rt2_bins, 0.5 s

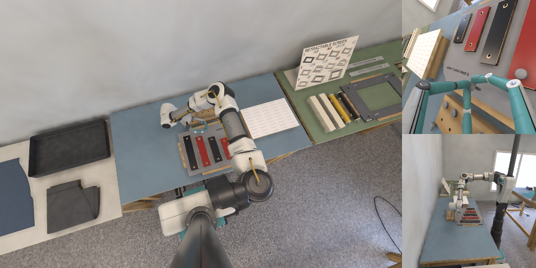R 457 -194 72, -30 -73 -62, 18 59 -78, 7, tips 0 -4 196, 13 4 199, -12 3 198. Base. Camera 31 -22 1133, 34 -11 -93, -30 -95 0

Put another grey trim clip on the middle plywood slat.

0 82 124 119 79 138 121 255 128 128 128 127 128 127 128 129 127 128 128 128
